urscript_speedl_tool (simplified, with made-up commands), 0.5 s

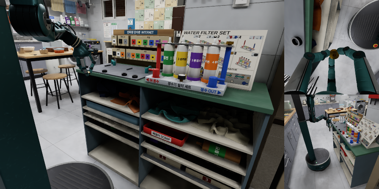R -304 193 870, 12 98 17, -76 20 -61, 18, tips 0 -12 152, 22 13 151, -12 7 151. Base. Camera 983, 1 35 94, 100 -2 0

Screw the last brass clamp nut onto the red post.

speedl(in_tool([-0.005, -0.018, -0.086, 0.00, 0.00, 0.00]), a=5)
rq_move(250)
set_thumb([0.000, 0.000, 0.002])
set_index([0.000, 0.000, 0.000])
set_middle([0.000, 0.002, 0.002])
set_base([0.000, 0.000, 0.000])
